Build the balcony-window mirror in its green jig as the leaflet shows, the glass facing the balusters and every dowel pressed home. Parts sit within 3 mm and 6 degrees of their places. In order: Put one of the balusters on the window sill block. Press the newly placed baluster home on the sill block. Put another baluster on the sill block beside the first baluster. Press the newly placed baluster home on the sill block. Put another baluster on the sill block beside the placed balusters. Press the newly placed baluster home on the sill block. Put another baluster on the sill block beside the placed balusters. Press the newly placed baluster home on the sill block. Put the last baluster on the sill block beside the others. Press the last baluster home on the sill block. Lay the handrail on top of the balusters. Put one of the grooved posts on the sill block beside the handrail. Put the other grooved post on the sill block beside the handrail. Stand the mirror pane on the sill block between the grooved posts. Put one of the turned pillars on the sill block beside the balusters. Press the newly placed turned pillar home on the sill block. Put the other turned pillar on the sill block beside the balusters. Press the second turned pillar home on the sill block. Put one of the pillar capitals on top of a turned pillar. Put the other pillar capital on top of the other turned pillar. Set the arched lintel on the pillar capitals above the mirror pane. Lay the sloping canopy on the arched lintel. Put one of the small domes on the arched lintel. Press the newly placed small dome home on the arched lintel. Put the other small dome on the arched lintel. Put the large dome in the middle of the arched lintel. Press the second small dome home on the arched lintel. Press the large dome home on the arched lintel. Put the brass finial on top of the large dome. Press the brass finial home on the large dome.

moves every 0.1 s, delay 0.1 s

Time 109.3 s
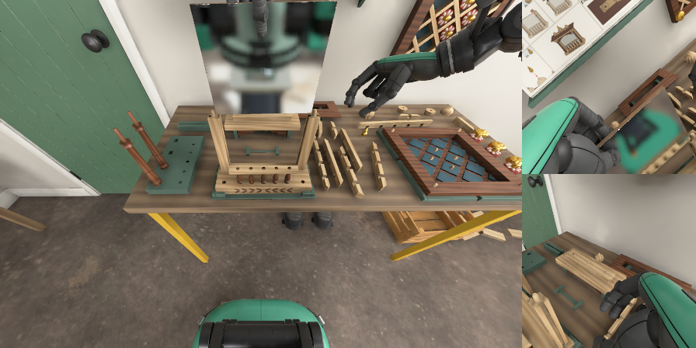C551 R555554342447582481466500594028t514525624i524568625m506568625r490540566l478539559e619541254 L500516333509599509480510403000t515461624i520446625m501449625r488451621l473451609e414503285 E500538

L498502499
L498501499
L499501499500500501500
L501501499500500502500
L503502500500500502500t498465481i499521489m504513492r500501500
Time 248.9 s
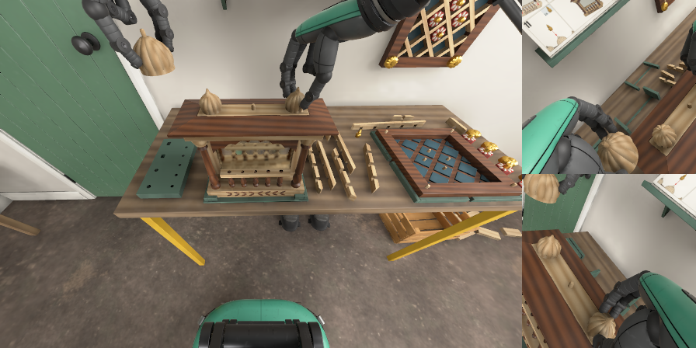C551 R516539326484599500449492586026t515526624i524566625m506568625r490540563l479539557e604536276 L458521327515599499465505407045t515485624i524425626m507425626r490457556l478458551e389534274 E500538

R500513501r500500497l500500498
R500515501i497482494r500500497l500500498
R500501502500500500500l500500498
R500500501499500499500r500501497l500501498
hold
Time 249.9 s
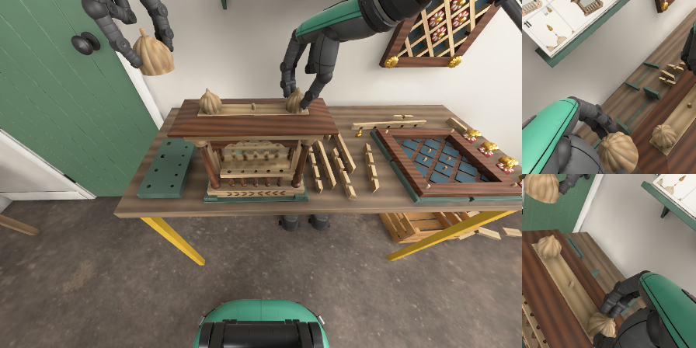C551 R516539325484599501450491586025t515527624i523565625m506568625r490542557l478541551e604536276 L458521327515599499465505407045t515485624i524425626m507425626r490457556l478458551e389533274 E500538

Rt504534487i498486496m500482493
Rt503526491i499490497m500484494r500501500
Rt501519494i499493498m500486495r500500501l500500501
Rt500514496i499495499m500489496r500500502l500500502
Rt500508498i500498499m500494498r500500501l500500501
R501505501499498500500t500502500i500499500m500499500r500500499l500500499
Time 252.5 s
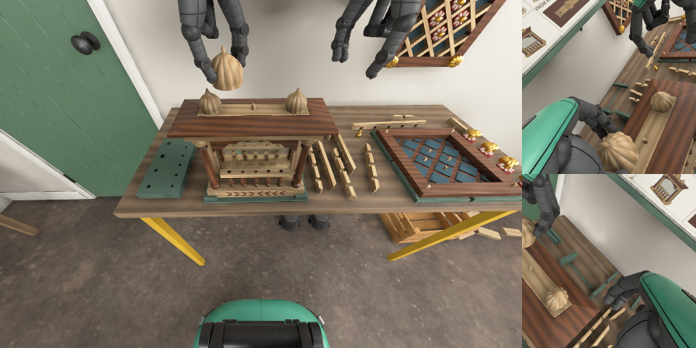C551 R538525326487599494465501594054t515512624i524581625m507582625r490540566l479539559e609529271 L489527325512599501440508420045t515485624i524425626m507425626r490457556l478458551e407535287 E500538

L516513499501504500500
L506511499
L501506499
hold
hold
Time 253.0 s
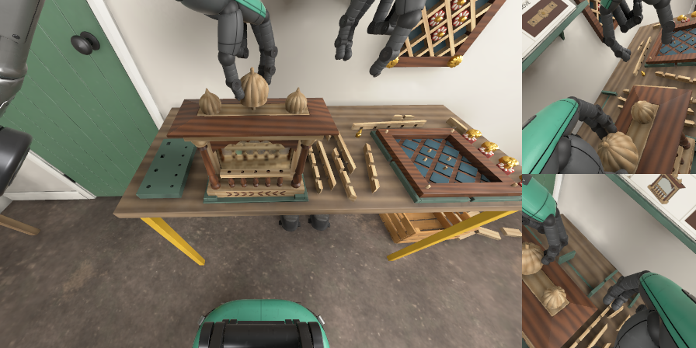C551 R538525326487599494465501594054t515512624i524581625m507582625r490540566l479539559e609529271 L495532325512599501436509423045t515485624i524425626m507425626r490457556l478458551e408538288 E500538

L500500500
hold
L499501502499500500500
L499502503498500500500
L500503502498500500500
L501503500
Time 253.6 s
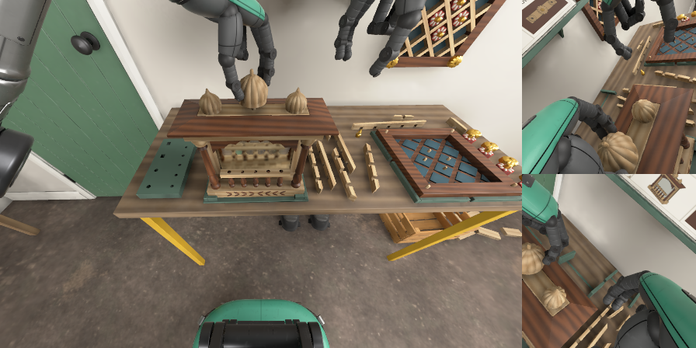C551 R538525326487599494465501594054t515512624i524581625m507582625r490540566l479539559e609529271 L495533326512599500437507423045t515485624i524425626m507425626r490457556l478458551e408538288 E500538

L500504499
L500504499t502483498m499506499
L500504500
L500504500
L500504500e497499498
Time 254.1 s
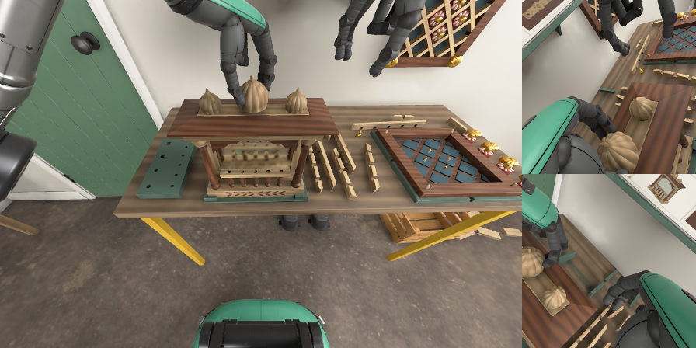C551 R538525326487599494465501594054t515512624i524581625m507582625r490540566l479539559e609529271 L495535325512599499436507423045t516485625i524425626m506425626r490457556l478458551e408539288 E500538

L500504500
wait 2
L500500500
hold
Lt500487499i499507499m501505499
L500500500500499500500t500496500i500502500m500502500
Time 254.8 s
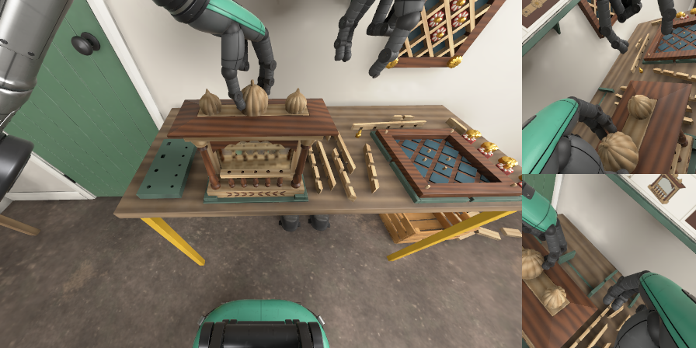C551 R538525326487599494465501594054t515512624i524581625m507582625r490540566l479539559e609529271 L495537326512599499436507423045t516485625i524425626m506425626r490457556l478458551e407539287 E500538

L500500500500498500500t500501500i500499500m500499500
Lt500501500i500499500
Lt500501500i500498500m500498500
Lt500502500i500498500m500497500
Lt500505500i500493500m500493500r500501501l500501501
L500497500500501500500r500501502l500500503
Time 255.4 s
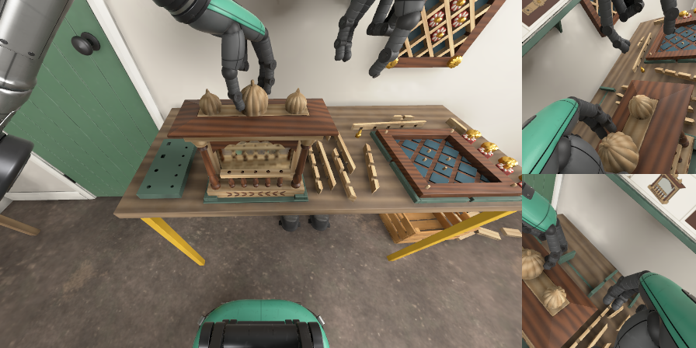C551 R538525326487599494465501594054t515512624i524581625m507582625r490540566l479539559e609529271 L495537326512599499438507422050t516488625i524423626m506422626r490457556l478458551e407539287 E500538

L500495500500502500500t499496499i500504499m501504499r500503510l501502508
Lt499496499i500504499m501506499
Lt499495500i500505500r500501507
Lt500495500i500504500m500505500
Li500504500m500505500
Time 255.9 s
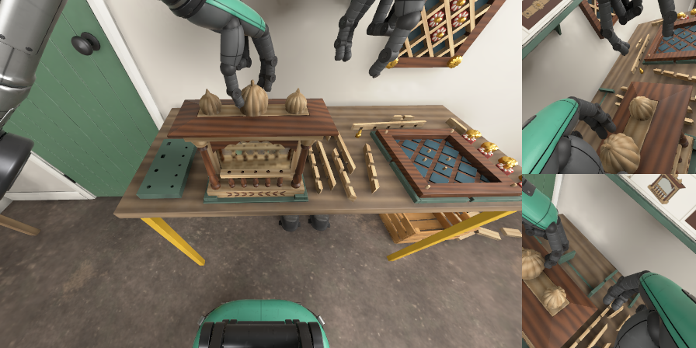C551 R538525326487599494465501594054t515512624i524581625m507582625r490540566l479539559e609529271 L495536326512599499436507423048t515487624i524423625m507424625r490460566l479461559e408539288 E500538

Lt500501500i500505500m500505500
L500501500t500501500i500505500m500499500
L500503500t500498500i500499500m500501500
L499505499t501483498i499504499m499506498r500500499l500500499
L499506499t502468493i498512497m499514496r500500497l500500497
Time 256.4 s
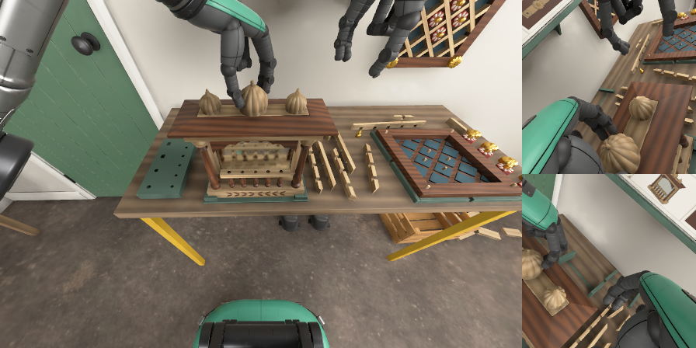C551 R538525326487599494465501594054t515512624i524581625m507582625r490540566l479539559e609529271 L495536326512599499437507423046t515487625i524426625m507426625r490460566l479460559e407539288 E500538

L500507500t504459487i498520495m499519493
L500510500m500520493r500500497
R501500501 L500512501t504460487i498521494m500522492r500500497l501499498
L501514501i497521495m500521493l501499498
L501515500r500500497l501499498
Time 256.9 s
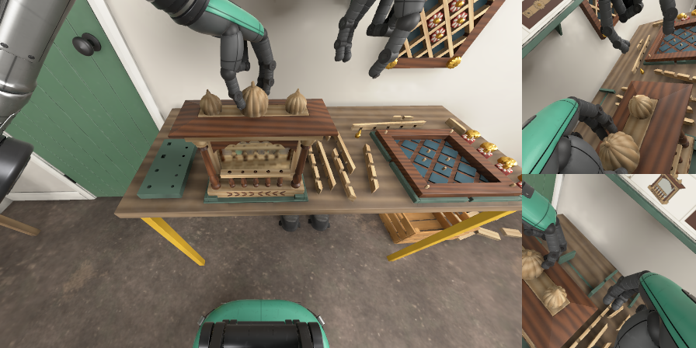C551 R538525327488599494465501594054t515512624i524581625m507582625r490540566l479539559e609529271 L495537326513599500437508423042t515483624i525427625m507426625r490460562l479460555e407540288 E500538

R500501502 L500500501l500500498
R500501502 Lr500499497l500500498
hold
L500502499500500500500i497519495r500499498l500499498
hold
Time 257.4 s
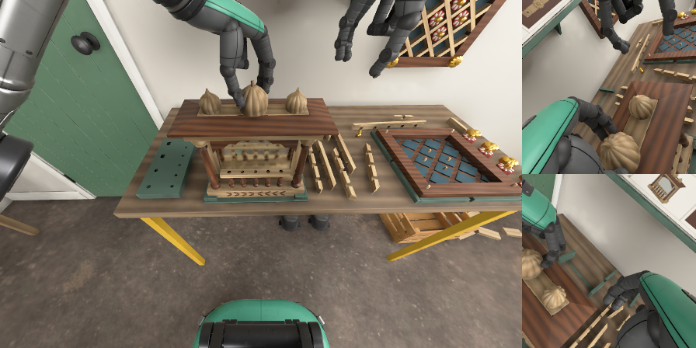C551 R538525326487599494465501594054t515512624i524581625m507582625r490540566l479539559e609529271 L495537326512599500437507423042t515483624i524427625m506426626r490459558l479459553e407540287 E500538

hold
L500500501i498520495r499499499
L500500500
L500500500500500500500
Lr500498499
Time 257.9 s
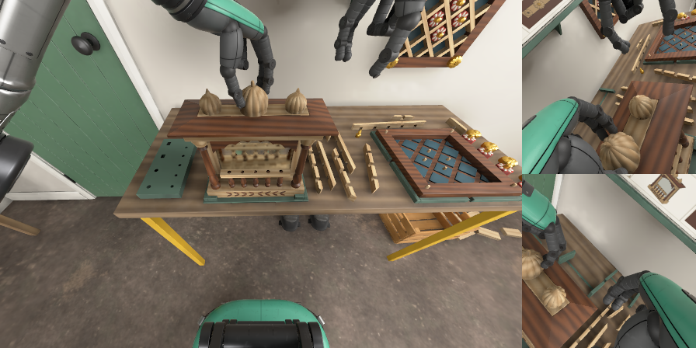C551 R538525326487599494465501594054t515512624i524581625m507582625r490540566l479539559e609529271 L495537326513599500437508423042t515483624i525427625m507426626r490458556l478458551e407540287 E500538

Lt502475494i498512497m499513496r500499500
L501501500499499501500t500496500i500502500m500502500r500501500
L501502500499498501500t500501500i500499500m500499500r500501500
Lt500501500i500499500m500498500
Lt501501500i500498500m500497500
Lt501501500i500498500m500497500
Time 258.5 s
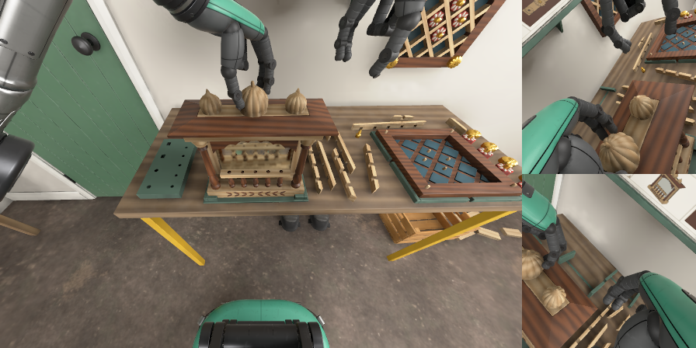C551 R538525326487599494465501594054t515512624i524581625m507582625r490540566l479539559e609529271 L495537326512599499438507422047t515486624i525425626m506424626r490458556l478458551e407539288 E500538

Lt501505500i499493500m500494500r500501502l500501501
Lt500510499i499488499m500490499r500501504l500501503
Lt500512499i499487499m500488499l500501503
Lt500507500i500492500r500500506l501501506
Lt500502501m500496500
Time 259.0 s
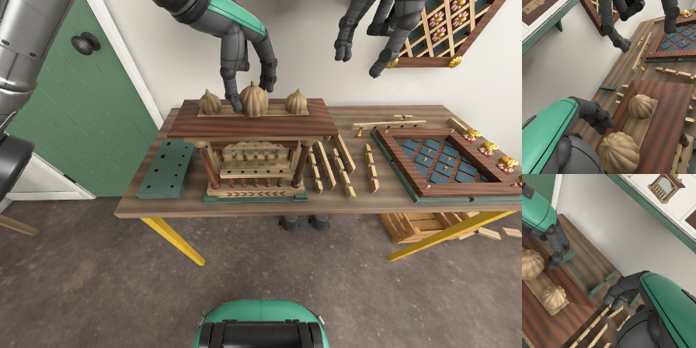C551 R538525326487599494465501594054t515512624i524581625m507582625r490540566l479539559e609529271 L495537326512599499438507422067t515496624i524413625m506414625r490459560l478460554e407540287 E500538

R501501501500501500500t500504500i500497500m500497500 L499497500t500499500r500500504l501501504
R505507505500504500500t500509500i500495500m500491500 L495490500t500498500r500500502
R511514511500508499500t500505500i500495500m500493500 L488483500r500500502
R517521517500513499500t500504500i500496500m500495500 L474481499
R521526521501517499500t500503500i500496500m500497500 L462482499
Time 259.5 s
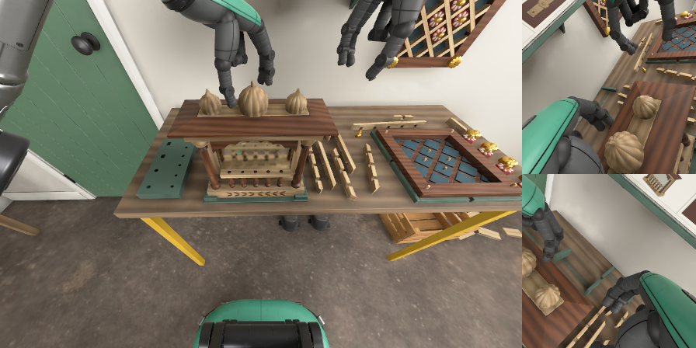C551 R540528329488599494470502595043t515518624i524577625m507575625r490540566l479539559e610530270 L493534326512599499438507422072t515497624i524410625m506409625r490460565l479461559e407538287 E500538

R523529523501518499500i500496500m500497500 L455483499
R523529524501518499500t500503499i500499500 L453483500
R524529524501519498500t501515497i499493499m499492498r500500498l500500498 L454484500499501501500
R524529524501519498500t500504499i500499500m500498499r500500499l501500500 L458486500
R524530524501518498500t501513498i500493499m500494498r500500498l500500499 L464489500
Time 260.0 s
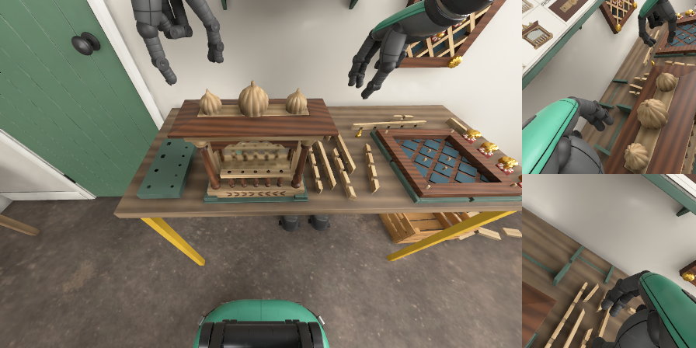C551 R553545342489599500506501600025t515528623i523570625m506568624r490540565l479539558e613535266 L468524325511599499438506422072t515497624i524410625m506409625r490459566l479461559e393536278 E500538

R524530524501518499500t500493502i501502501m500504501r500500501l500500501 L471494500
R524529524501519499500 L483502500
R524529525501519498500 L493507499
R523530525501518498500 L498506499
R523530524501518499500
